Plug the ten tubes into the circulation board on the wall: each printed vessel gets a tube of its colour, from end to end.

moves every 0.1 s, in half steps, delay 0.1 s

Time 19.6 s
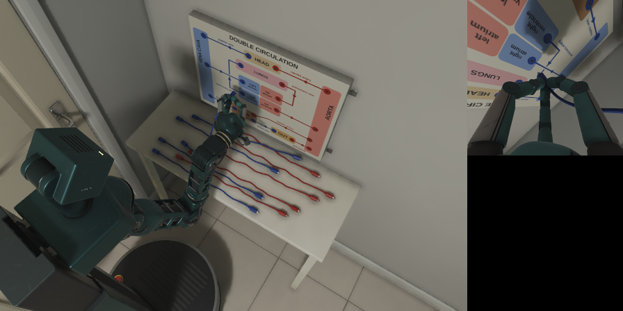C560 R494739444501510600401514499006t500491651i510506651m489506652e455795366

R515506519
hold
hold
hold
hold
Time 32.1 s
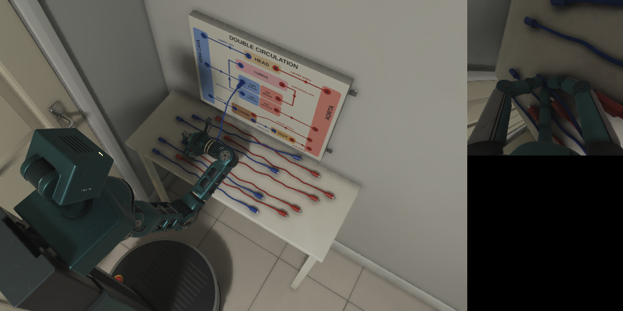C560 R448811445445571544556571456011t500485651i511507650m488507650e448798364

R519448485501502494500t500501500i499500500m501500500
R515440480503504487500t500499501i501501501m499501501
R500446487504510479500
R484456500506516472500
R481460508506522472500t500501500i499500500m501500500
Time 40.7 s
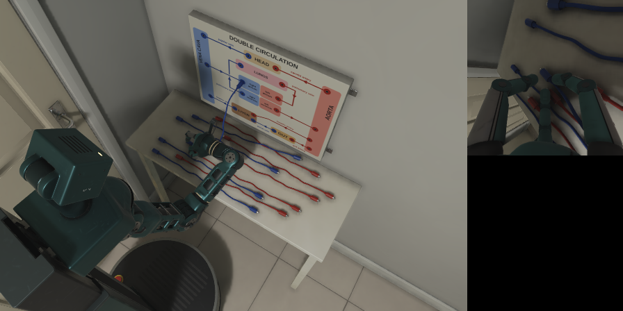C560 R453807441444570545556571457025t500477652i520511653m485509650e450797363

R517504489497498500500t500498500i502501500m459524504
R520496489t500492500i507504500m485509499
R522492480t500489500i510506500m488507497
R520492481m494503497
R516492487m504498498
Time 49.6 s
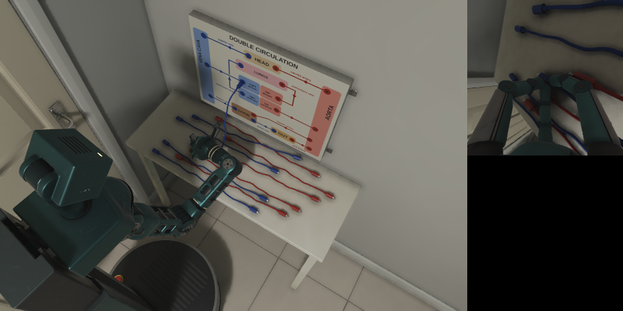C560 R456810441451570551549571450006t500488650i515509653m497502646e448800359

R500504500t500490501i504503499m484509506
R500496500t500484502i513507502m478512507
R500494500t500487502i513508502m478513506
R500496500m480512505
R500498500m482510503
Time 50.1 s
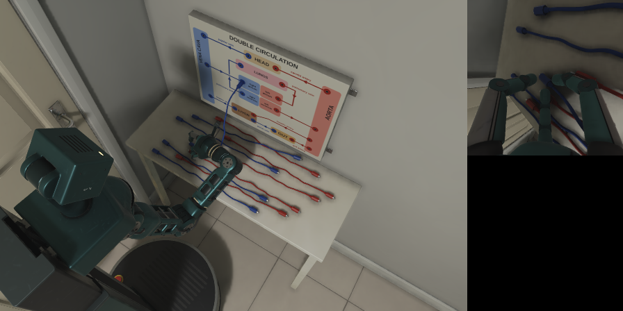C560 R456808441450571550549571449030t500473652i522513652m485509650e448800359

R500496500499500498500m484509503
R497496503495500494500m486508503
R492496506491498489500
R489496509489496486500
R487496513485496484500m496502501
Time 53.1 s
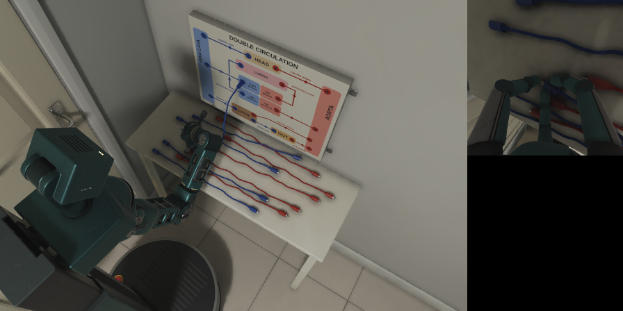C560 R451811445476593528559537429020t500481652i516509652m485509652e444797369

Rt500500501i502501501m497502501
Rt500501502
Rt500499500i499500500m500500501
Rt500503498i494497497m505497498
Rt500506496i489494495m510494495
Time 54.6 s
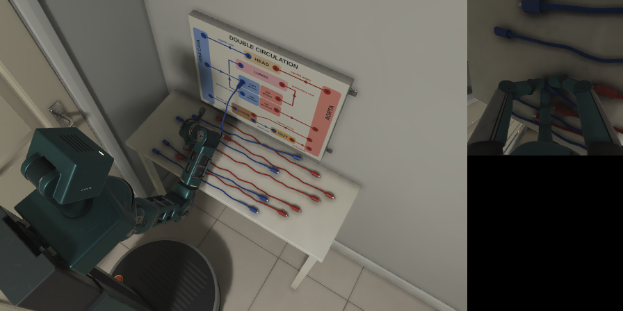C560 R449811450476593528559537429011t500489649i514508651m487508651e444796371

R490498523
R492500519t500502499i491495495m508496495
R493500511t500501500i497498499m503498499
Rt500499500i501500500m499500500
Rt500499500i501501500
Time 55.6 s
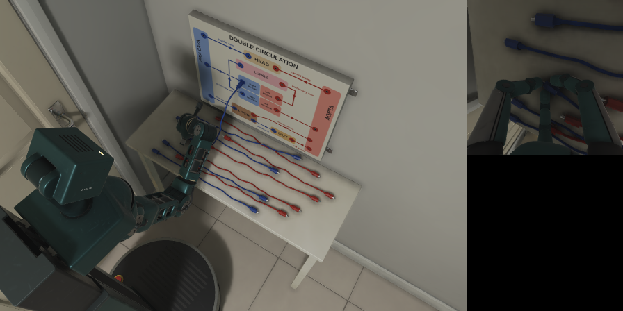C560 R446811455476593528559537429020t500485650i518510652m483510651e443794374

Ri507504501m493504501
Rt500495501i505503501
Ri504503501m496502501
Rm496502501
R503502500i504502501m496502501
R503498500i504502502m496502501
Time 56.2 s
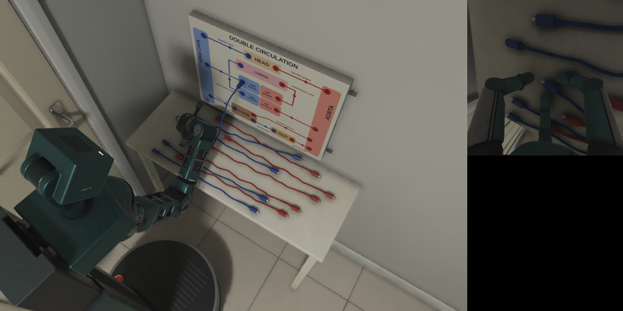C560 R446810455476593529559537429043t500470652i526515652m475515652e443794375

R500488500
R500476500501500502500
R506472495507498505500i499500500m501499500
R512478490512494511500i498499499
R517488486515492516500
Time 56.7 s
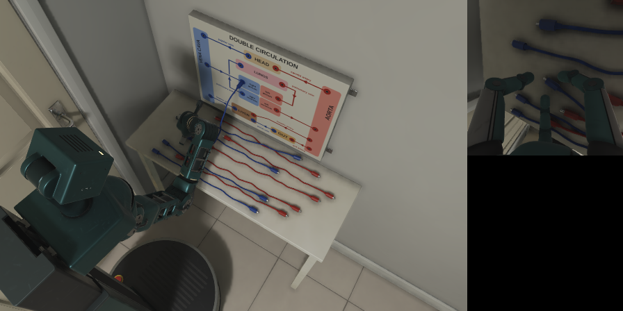C560 R447806454473591531559541431047t500470652i529517653m472516653e445794375

R520498484518492519500i498499499
R522504482519492520500
R522504482520490522500
R522504482522490524500
R523504481522490524500
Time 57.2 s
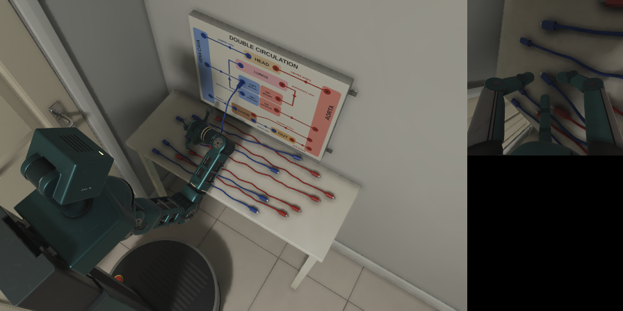C560 R453805450452576544554565446045t500470652i527515652m473516653e450796368

R522504482520490522500
R520504484520492518500
R517502486517494515500
R514502489513494513500
R508500494506496508500
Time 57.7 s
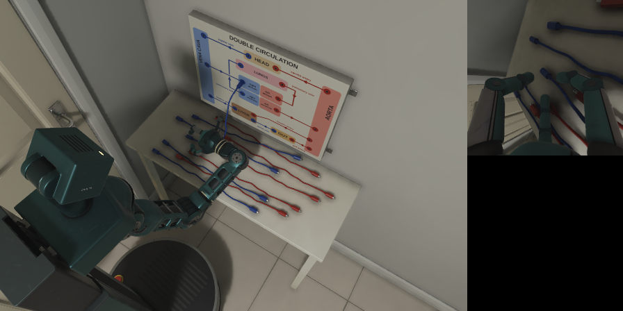C560 R457805446439560552546580461045t500470652i527515652m473516653e453796365

hold
hold
R498500501500500500500
R498502501
R497506505500496500500
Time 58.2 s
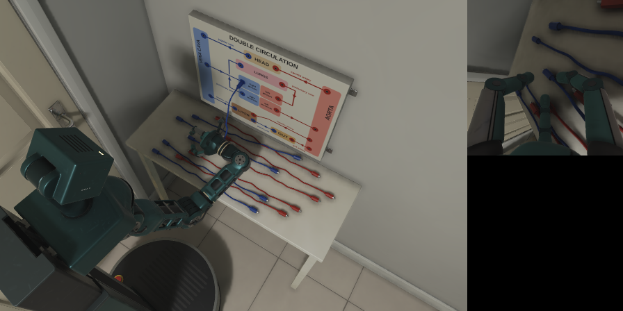C560 R458805446437557552544582464045t500470652i527515652m473516653e454795365

R493510511500492500500t500503500i498499500m503498500
R493512513500490500500t500505500i496498500m505497500
R493514513500488500500t500505500i496498500
R493514511i496498500m503498500
R492514506500494500500t500503499i497498499m503498499
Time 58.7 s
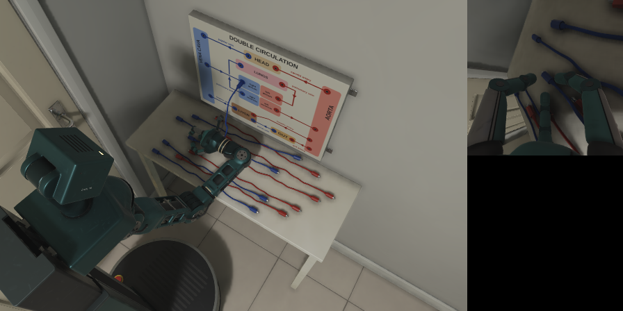C560 R456808449433557547547582467034t500475652i523513652m479512652e456792369

R494516505t500506498i493496497m507496497
R495514504t500501500i499499500m498501500
R497510503t500498501m495503502
R497506500t500497501m492505503
Rm494504503
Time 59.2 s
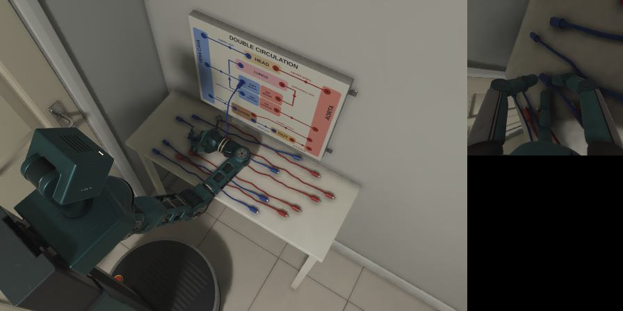C560 R455810450432557546548582468029t500476652i519511651m481511651e457792370

Ri502501501
hold
Ri503502502m495503502
Rt500502500i500500501m499500501
R500508503t500505500i497498501m503498501
R499510506
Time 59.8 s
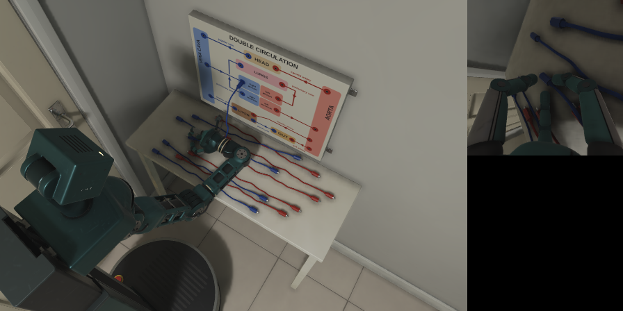C560 R455810449432557546548582468028t500477652i519511652m481511652e457792370

R499512506t500501500i499500500m501500500
R499514506t500504499i495497498m505497498
R499516506t500506498i494496497m506496497
R498516504t500505499i496498499m504498499
R498514501t500503498i498499499m502499499
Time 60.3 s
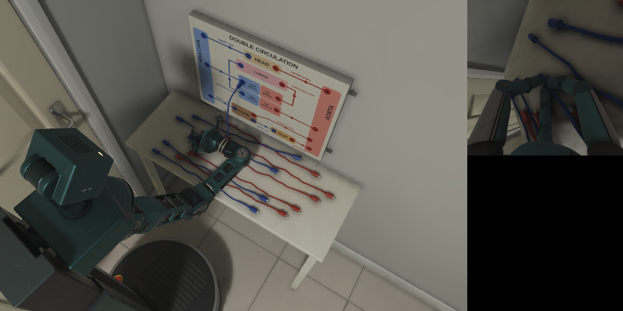C560 R455811451432557546548582469010t500485651i511506649m490506650e457791371

Rt500503499i497498499m503498499
hold
hold
Rt500501500i497498499m503498499
hold
hold
Rt500501500i496498499
Rm504498499
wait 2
R503494497t500501499i496497498
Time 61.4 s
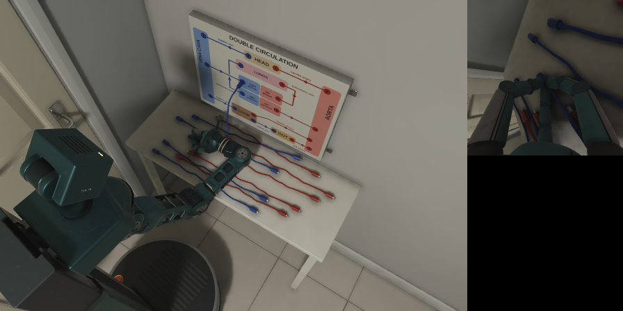C560 R455811451432557546548582469006t500489650i510506650m490506650e457791371

R511474491
R519454485500502497500t500501500m505497498
R516448479504506492500
R496458485505510483500
R486480496504508486500t500501500i495497498
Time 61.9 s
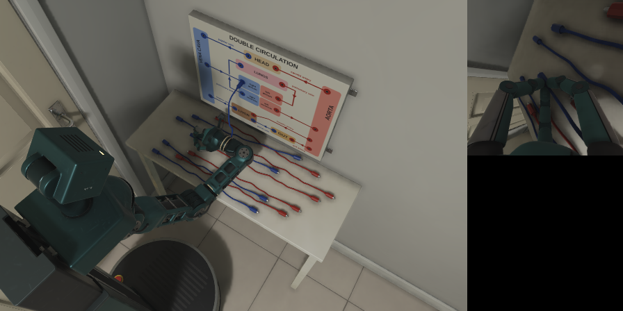C560 R458804448435559547549581468006t500490650i510506650m490506651e458792369

hold
Ri494497498
hold
Rt500501500m506497497
R497498500500500497500
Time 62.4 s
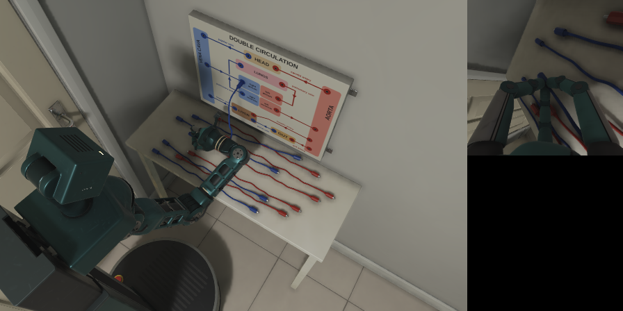C560 R457801447440562551553578467005t500490650i510506651m490506651e455794367

R492494499502504493500
R483490498503510487500t500502500i494496497
R474482500505516481500
R471474503507520474500m507496497
R473468504506522472500t500502499i493496497
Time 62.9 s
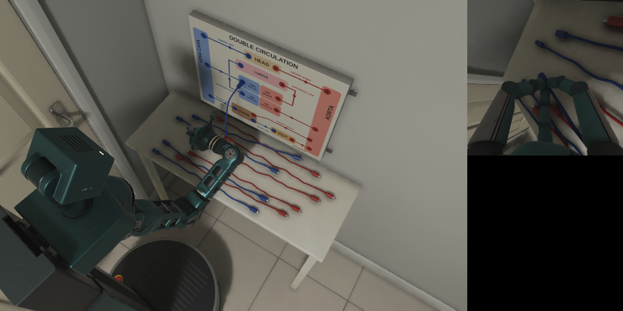C560 R454799447450566556558574465004t500491651i510506651m490506651e450797364

R479464506504524473500
R486460509504526476500
R490454510505528478500
R492450512506530479500
R496446514506532479500
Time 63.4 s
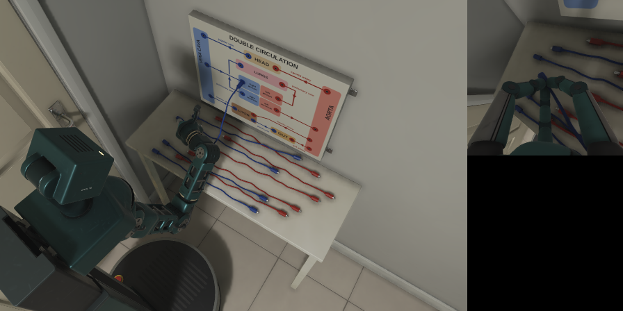C560 R450788450484572568565559452004t500492650i510506652m490506652e441801362

R499442514506532482500
R501440514507532484500
R503442513509532485500
R504442512510534487500
R504442512511534488500
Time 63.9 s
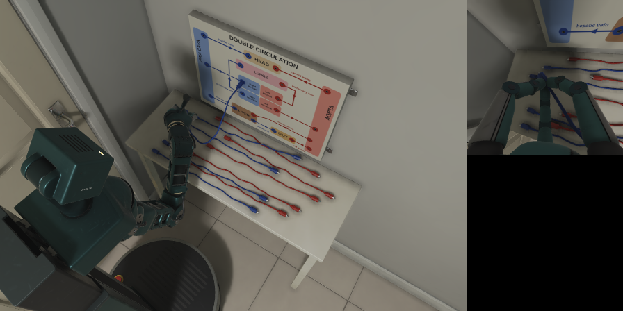C560 R450772454516567572557554437004t500492650i510506652m490506652e436799370

R503442510511534488500
R503440510510534490500
R505440509511534491500
R505442509511536491500
R506442511511536491500
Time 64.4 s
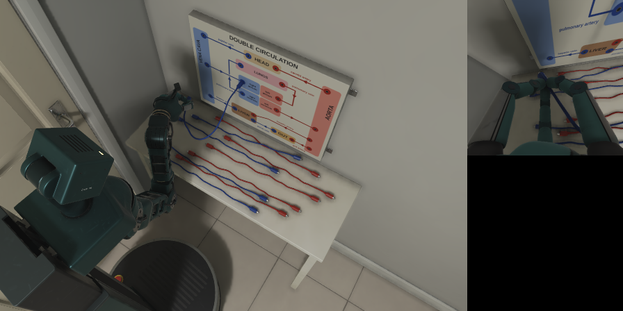C560 R452758456542558570542556428004t500492650i510506652m490506652e431795378

R506442511511536494500
R507442512511536494500
R510446515509534492500
R514452520509532492500
R521466532506524495500
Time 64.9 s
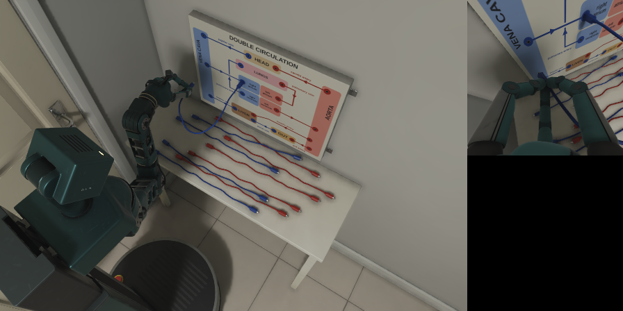C560 R454742459566549557521561423004t500492650i510506652m490506652e421787390

R526480541505516496500
R527498540
R521506529
R511506514
R503502503500498500500
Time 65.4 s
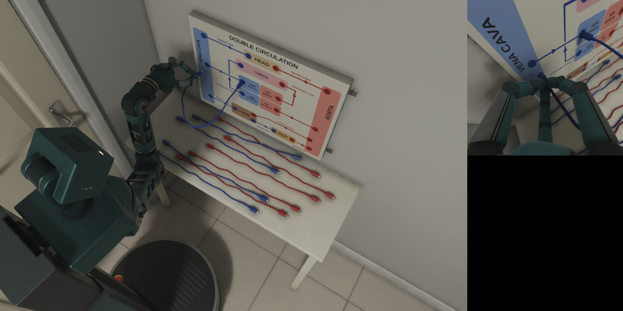C560 R461738468574545550513563423004t500492650i510506652m490506652e421782396

hold
R500500500
hold
R503500503
R506498508502498499500
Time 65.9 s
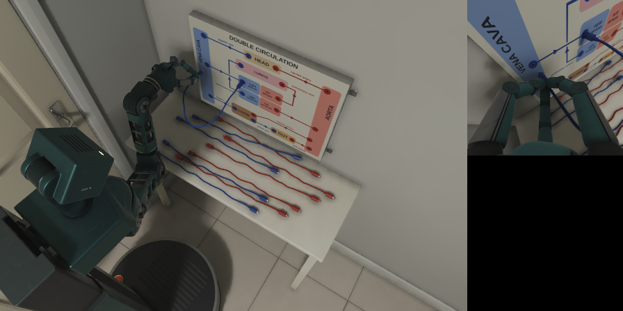C560 R461738469574545550514563423004t500492650i510506652m490506652e421782396

R510498515503498497500
R512500518503498497500
R512500518
R510500515502498499500
R507500512
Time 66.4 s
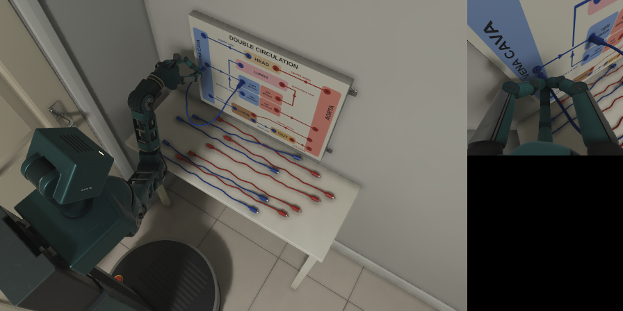C560 R464738474574543552516564425004t500492650i510506652m490506652e423781396

R506502511
R506502511
R508502509
R510504512
R511506517
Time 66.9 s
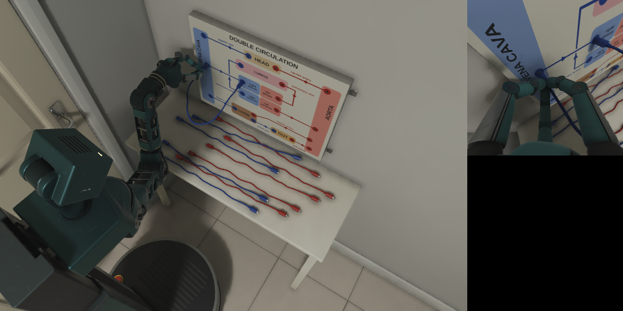C560 R465738475574543552516564425004t500492650i510506652m490506652e424781397

R511506517i494496497
R511506517
R514508520
R514508520
R514508520
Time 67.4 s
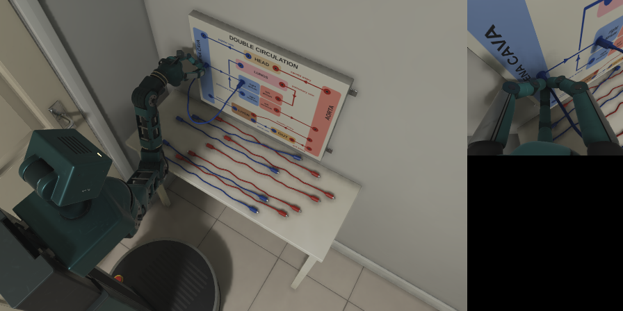C560 R466738477574543552516564425004t500493650i510506652m490506651e425780397

R516510523
R517510525
R517510525
R516510523
R510508515
R506506508
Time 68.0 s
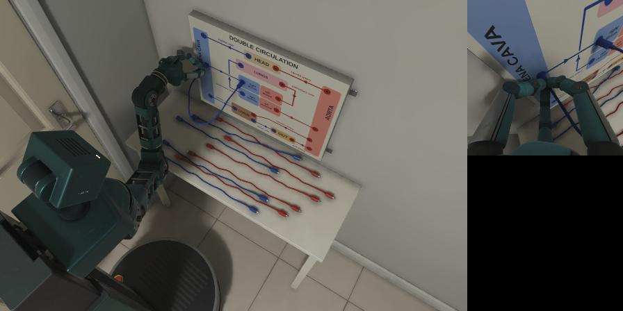C560 R466738477574543552516564425004t500493649i510506651m490506651e425780397

R501502502
R497502497
R500502497
hold
hold
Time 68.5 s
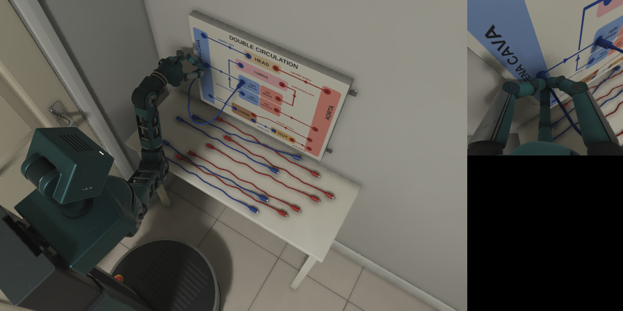C560 R466738476574543553516564425004t500492650i510506652m490506652e425780397

Rt500499500i494497497m506497497
R501502502t500495501i499499498m501499498
Rt500489502i506503500m494503500
R500500500t500487502i509505501m491505501
R499498498i509505501m490506501
R494494499m494503501
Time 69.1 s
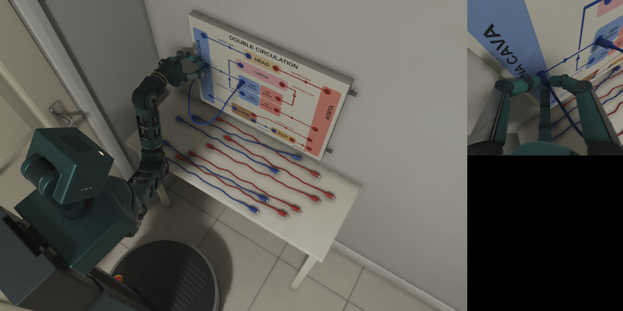C560 R466738476574543552516564425021t500480652i516509652m484509652e425780397

R484484500i502501500
R473476496
R461470483
R448466468
R438466452495502497500
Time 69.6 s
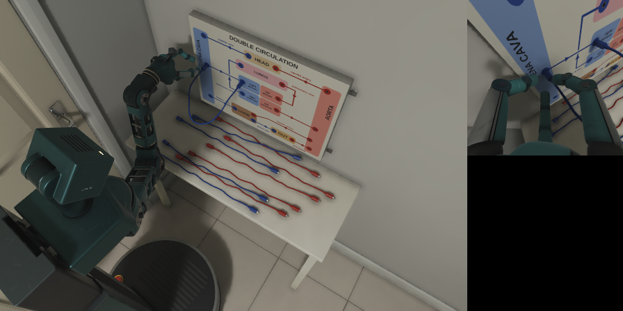C560 R457732473573543553516564425028t500478652i520511652m481511652e419777399

R439470441487502487500t500497500i503502500m497502500
R455486438474504475500t500493500i506503500m494503500
R475504438461506465500
R490516441456506461500
R496520441454504460500
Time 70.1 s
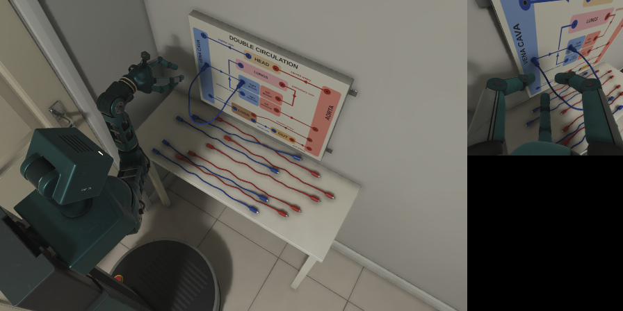C560 R447729458583537542525542413040t500471652i524514652m476514652e409777398

R499522444453504461500
R501522445454504463500
R504524445453504464500
R507528445453502464500
R510530448453502464500
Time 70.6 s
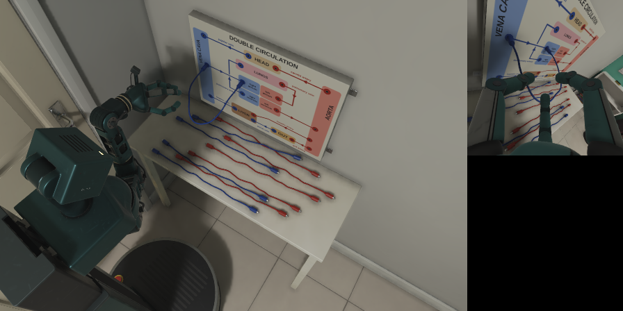C560 R448735441595517526529487405042t500471652i525515652m475515653e405786389

R512530449451502465500
R515530452449502466500
R516532453449502466500
R519534454449502466500
R522536457449502469500
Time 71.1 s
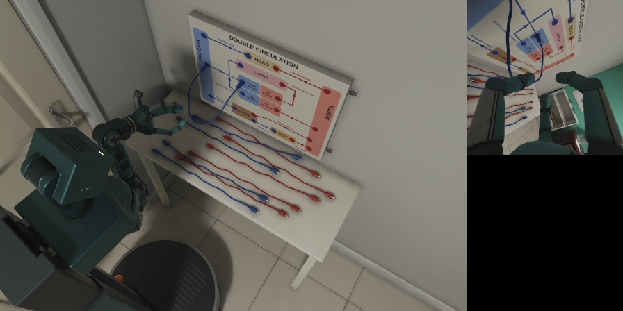C560 R452743428597496522515438423042t500471652i525515652m475515653e408795376

R524536460449502469500
R525536461449502472500
R528538464447502473500
R530538468447502473500
R531538472447502473500
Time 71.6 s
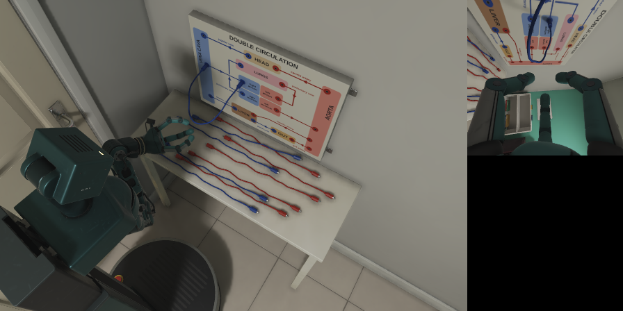C560 R459753418595482527493408461042t500471652i525515652m475515653e414803361

R534538475446502474500
R534538478445502477500
R533540481445504480500
R534540485444504481500
R537540488442504483500
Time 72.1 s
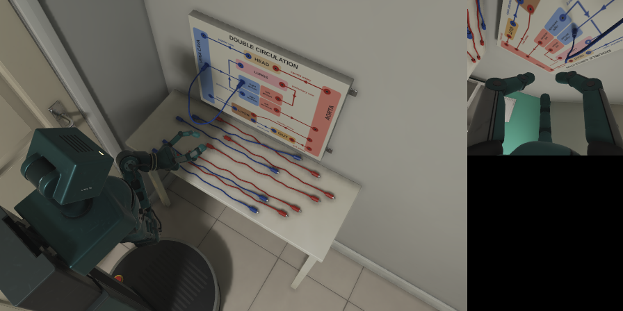C560 R467762413591478535474404506042t500471652i525515652m475515653e419806350

R539538491442504485500
R537538495443504487500
R537538498443506490500
R537538501441508491500
R539536504441508494500
